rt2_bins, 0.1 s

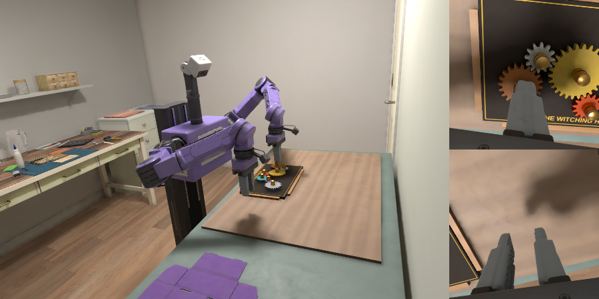R 503 -288 901, 0 0 -100, 2 -100 0, 27. L 438 87 874, 1 0 -100, 5 -100 0, 0. Base. Camera 1012 -1064 1356, -58 76 -31, 81 57 -11

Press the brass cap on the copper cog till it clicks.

0 128 128 128 128 128 128 182 128 128 124 128 128 128 255 128 128 128
